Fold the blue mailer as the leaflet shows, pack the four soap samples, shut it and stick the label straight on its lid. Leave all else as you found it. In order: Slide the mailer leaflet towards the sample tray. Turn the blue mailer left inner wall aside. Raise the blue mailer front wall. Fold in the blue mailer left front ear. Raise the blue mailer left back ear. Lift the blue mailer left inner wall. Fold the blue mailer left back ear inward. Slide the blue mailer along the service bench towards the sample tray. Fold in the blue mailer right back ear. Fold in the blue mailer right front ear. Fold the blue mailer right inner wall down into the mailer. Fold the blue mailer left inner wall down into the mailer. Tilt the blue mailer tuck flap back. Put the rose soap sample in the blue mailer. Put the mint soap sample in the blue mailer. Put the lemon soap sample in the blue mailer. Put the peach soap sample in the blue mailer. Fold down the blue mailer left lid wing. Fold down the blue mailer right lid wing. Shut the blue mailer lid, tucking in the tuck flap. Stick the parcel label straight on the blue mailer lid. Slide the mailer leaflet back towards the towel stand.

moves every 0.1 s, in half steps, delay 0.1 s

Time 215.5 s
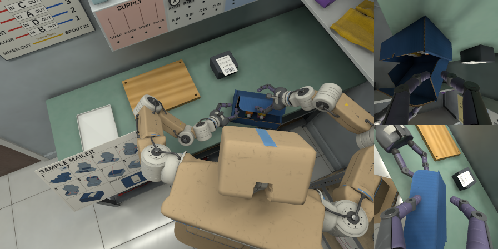C568 R570741376449576541517462591060t500462646i500538647e644688309 L541762375563542565427503568021t500518646i500481647e450719355

L466474567553504536500i500501500e483506490
L505482600569504548500e531506506
R501504496 L527486616576502559500e563502520
R503510490 L528488613571500566500e571494523
R504516485 L525488604563498571500e567484522
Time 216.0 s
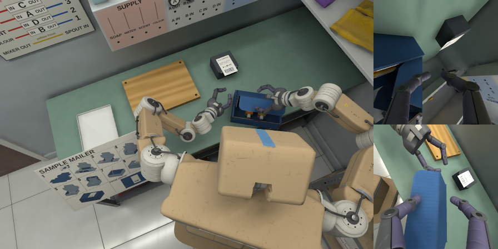C568 R570741376449576541517463591060t500461646i500538647e644688309 L538757397551526582441442556020t500518646i500482647e451721354

R502516484 L520484598558498577500e565474522
R500518486 L517482589551498584500
R500518486 L514480581542498589500
R502518486500502500500 L511478567532500595500
R502520486 L509474555520506596500
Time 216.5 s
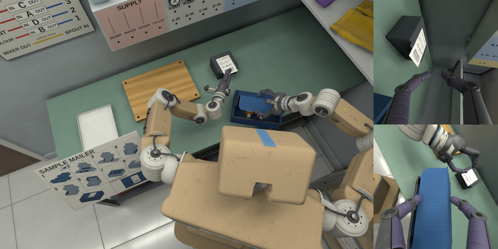C568 R570746373449576541517462591060t500461646i500538647e646691308 L542755419537517591493402521020t500518646i500482647e466714359

R498520488e502506498 L515476536508516594500
R498520488i500500499e502506498 L521480524495526591500
R498518488t500504500i500494499 L531494504482540581500
R498520488t500509499i500487498 L541508491471554574500
R498520488t500513498i500479497 L555528473463564561500
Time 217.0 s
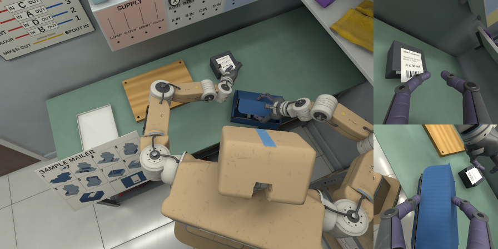C568 R570751370449576541518462591061t500462646i500540646e648694306 L549751428535543583573432505020t500518646i500482647e466704362

R499520490i500484498 L567542459456572548500
R501514492t500505499i500491499 L566542451456570534500
Rt500503499i500496500 L560538448460562521500
Rt500502500i500499501 L554538449466554514500
R500502498t500501500i500500501 L545546454475540509500e601492473
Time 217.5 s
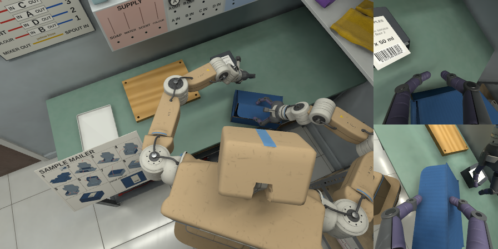C568 R570755368449576541517462591055t500463646i500535646e648697305 L565763417551578537586456474020t500518646i500482647e481697363

Ri500501501 L531562456488520503500e562516478
Rt500499500i500501500 L514556468
L504530481
L497506494500500500500
hold
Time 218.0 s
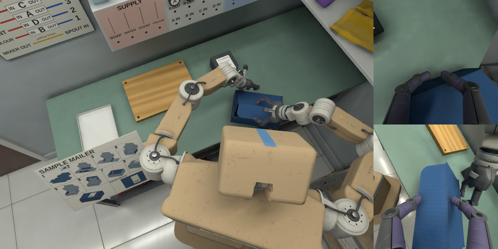C568 R570755368449576541518462591058t500463646i500537646e648697305 L572774409553582523583456466020t500518646i500482647e494699358

hold
Ri500501500
Rt500499500
L496496497
Ri500498500 L493494495
hold
Rt500501500
hold
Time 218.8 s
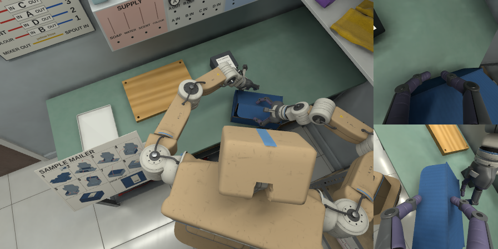C568 R570755368449576541518463591059t500462646i500538646e648697305 L571774409552582523583456466020t500518646i500482647e493699359

hold
R501504506 L498500486
R503510512 L497504476
R504512516 L497502480
R504514518
R504518520 L499498496500500500500
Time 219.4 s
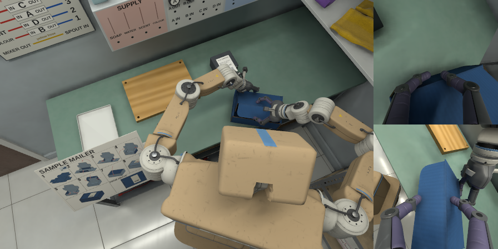C568 R571757370449576541517463591059t500462646i500538646e647698306 L571775407552582523583456466020t500518646i500482647e491700360

R503520520
R503520520
R504522520
R502524514498500498500
R501524506494500501500
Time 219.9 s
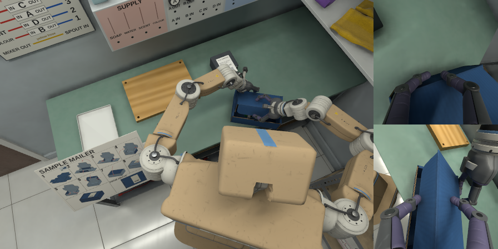C568 R572762376449576541517463591059t500462646i500538646e645700307 L571775407552582523583456466020t500518646i500482647e491700359

R500520502484502502500
R500518498474502503500 Lt500501500
R497516490467500506500t500506500i500491500
R496514482467500506500t500509499i500487499
R495508472467500506500
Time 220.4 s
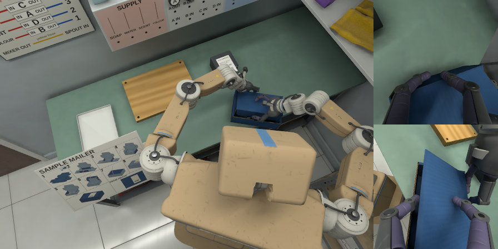C568 R572767376447580529518478596066t500460646i500542646e639700311 L571775407552582523583456466020t500519646i500482647e491700359

R493502465472500504500t500510499i500484499
R495500472480500503500i500481499
Rt500507499i500485499
R497498492t500493501i500505501 L498496496
Rt500491501i500508501
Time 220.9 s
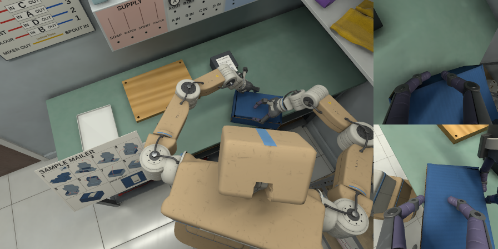C568 R572768371444582514519496598044t500470645i500531646e635699313 L571775407552582523583456466021t500519646i500482647e491700359

Ri500510501
Ri500509501
R495500491 L498490500t500499500
R492504481496500501500i500505501 L499480508
R490508469 L496458513
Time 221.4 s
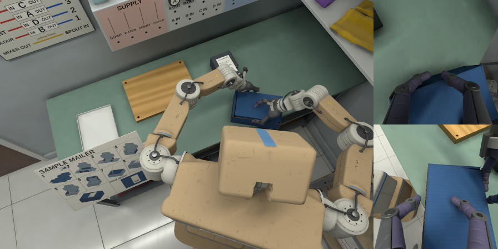C568 R571768370444582514519497598062t500461646i500540646e636699313 L571775407552582523583456466021t500519646i500482647e491700360

R490512465494500501500i500499501 L485430512
R492514467i500495500e506506497 L483430508
R493514473i500494500 L488458503t500501500
R496508482i500493500
R498506488i500493500
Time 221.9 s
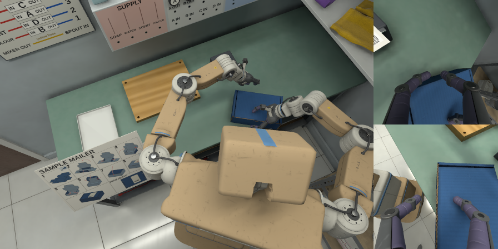C568 R569771364444582512519499598066t500461646i500544647e639701311 L569763410552582523583456466020t500518646i500482647e489692361

Ri500491500 L498498496
Ri500490500
Ri500488499
Ri500487499
Ri500487499
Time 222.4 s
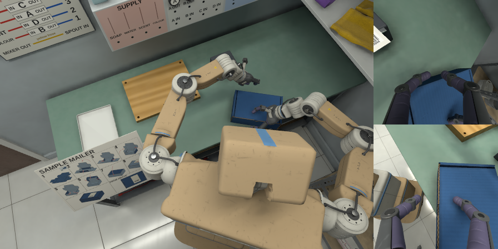C568 R569771364444582513519498598066t500461646i500543647e639702311 L569763410552582523583456466021t500519646i500482647e489692361

hold
R497500494t500506500i500490500 Lt500503500i500497500
R499488494t500502499i500497500
R500472498500500500500t500506499i500491499 Lt500502500
R500448500t500511498i500485497
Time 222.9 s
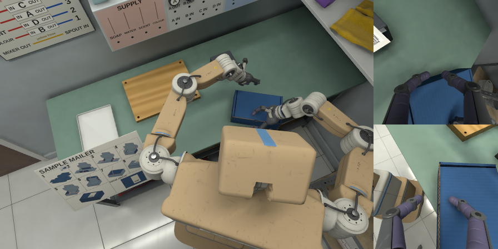C568 R569771363444582512519499598052t500464646i500533646e639702311 L569763410552582523583456466025t500521646i500480647e489692361

R500440498t500515497i500481495
R499458496t500500501i500502502
R498482498t500497502i500507503
hold
hold
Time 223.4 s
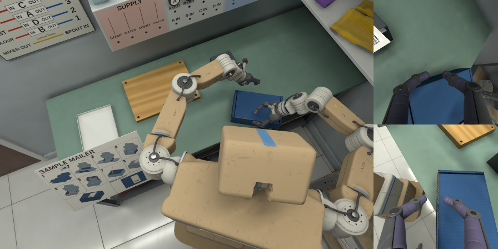C568 R570761363444582512520499598036t500472646i500525646e641697311 L569763410552582523583456466026t500522646i500479647e489692361

B500499502
B504491512
B510479528
B515470540
B516469541
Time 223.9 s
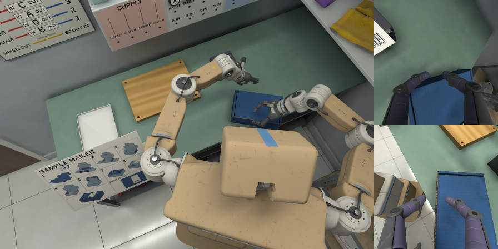C568 R569761365444582510516499599039t500471646i500528646e643697315 L567762412552582525584456469026t500522646i500479647e490692360

B512477530
hold
R492494494
hold
hold
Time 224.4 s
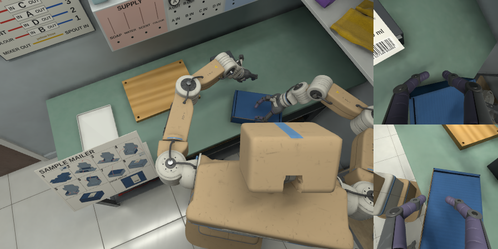C568 R572761370443582505507499600039t500471646i500528646e648697327 L566763416549582529587456476026t500522646i500479647e491692358

hold
hold
hold
hold
hold
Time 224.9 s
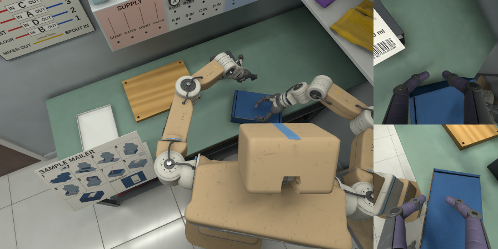C568 R572761370443582505507499600039t500471646i500528646e649697326 L566763416549582529587456476026t500522646i500479647e492692358

hold
L488488476476474490500
L476478454450446480500
L470470450438430474500
L472468458440428474500
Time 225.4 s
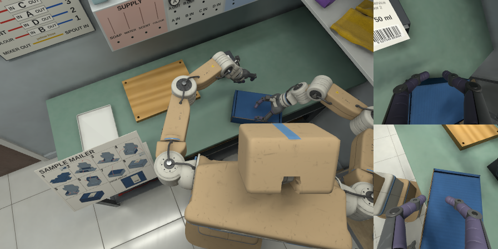C568 R572761370443582505507499600039t500471646i500528646e649697326 L564761412550583525586448500026t500522646i500479647e487693359

L478466468442426474500
L484466476446426476500
L490466488450424474500
L496466498452422472500
L504470508454422470500
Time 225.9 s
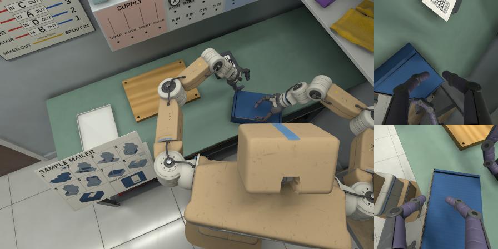C568 R572761370443582505507499600039t500471646i500528646e649697326 L559752405555581520547451573026t500522646i500479647e478697359

L512476518458422468500
L518482526460420464500
L520486532462422460500
L520492536464422456500
L520498538468424454500
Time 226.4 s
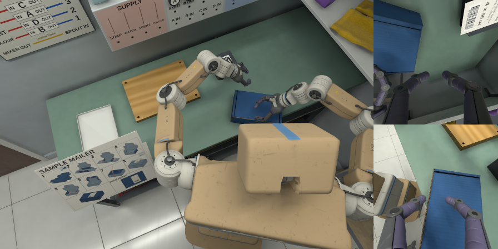C568 R572761370443582505507499600039t500471646i500528646e649697326 L562747412561572531472483595026t500522646i500479647e477704357

L518504538470426450500
L514510534474432450500
L508508520486456466500
L502502506496482484500
hold
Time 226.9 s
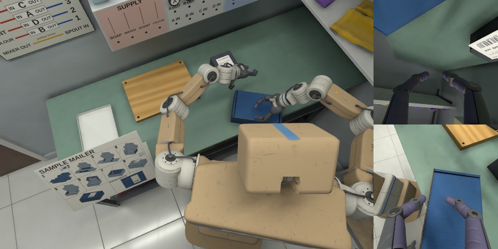C568 R572761370443582505507499600039t500471646i500528646e649697326 L567749421563558552426525562026t500522646i500479647e478718352

hold
hold
hold
L502496498
L506496498
hold
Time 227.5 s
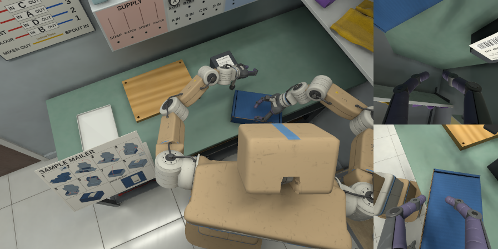C568 R572761370443582505507499600039t500471646i500528646e649697326 L567749422563557553425526561026t500522646i500479647e478719352

hold
hold
L498508510490474476500
L500520522478448448500
L494534522472438432500
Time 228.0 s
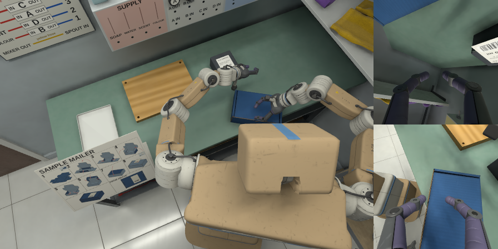C568 R572761370443582505507499600039t500471646i500528646e649697326 L567749423563555555424531557026t500522646i500479647e479721351

L486538518474438428500
L476544510476440426500
L468546502476442424500
L458552494476446422500
L450558486476448420500
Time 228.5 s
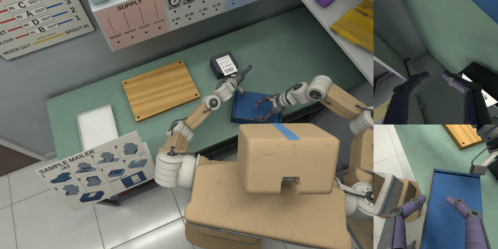C568 R572761370443582505507499600039t500471646i500528646e649697326 L562760428555531578451587500026t500522646i500479647e482741335

L444562480478450420500
L444562474480454424500
L462540480488470450500
L482516490
hold
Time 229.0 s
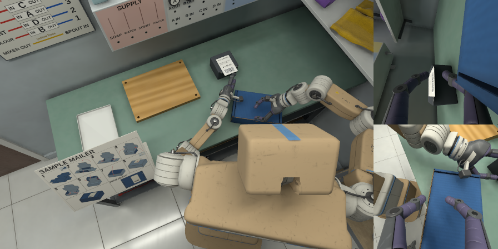C568 R572761370443582505507499600039t500471646i500528646e648697326 L551773424540518590510597476026t500522646i500479647e489752316

L500498498500500500500
hold
L498496500
L492498510500498500500
L486498522
L484498530
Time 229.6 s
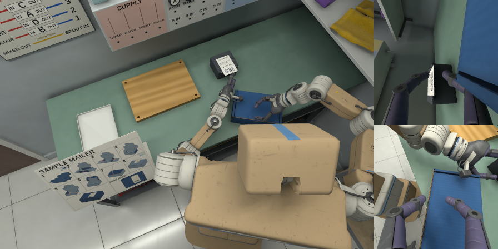C568 R572761370443582505507499600039t500471646i500528646e648697326 L550773425539518590510597476026t500522646i500479647e489752316

L482496534
L484496532
L488496526
L492496514
hold
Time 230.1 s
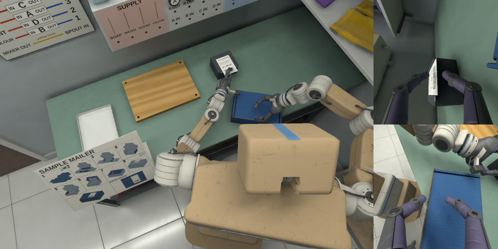C568 R572761370443582505507499600039t500471646i500528646e648697326 L546773433539518590510597476026t500522646i500479647e489749323

hold
hold
Lt500495500i500505500
hold
Lt500495500i500505500
Lt500495500i500505500
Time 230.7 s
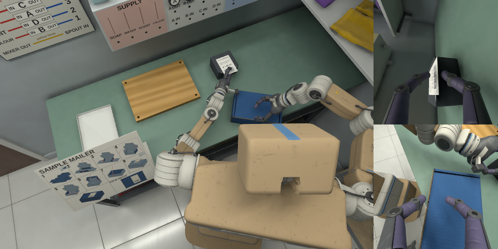C568 R572761370443582505507499600039t500471646i500528646e648697326 L546773434539518590510597476020t500518646i500482647e489749323

Lt500495500i500505500
Lt500495500i500505500
Lt500495500i500505500
Lt500495500i500505500
Lt500495500i500506500
